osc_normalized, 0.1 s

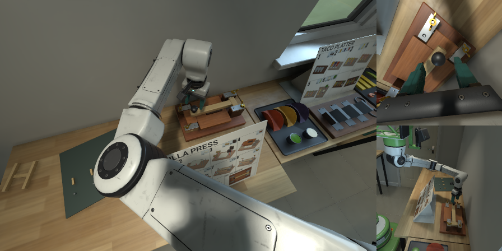R 824 48 163, 1 0 -100, 66 75 0, 60. Base. Head -17 63. Camera 503 176 619, 43 -13 -89, -29 -96 0

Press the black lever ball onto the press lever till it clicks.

[0.002, 0.000, 0.087, 0.000, 0.000, 0.000, -0.27, 0.000, 0.000, 0.000, 0.000, 0.000]
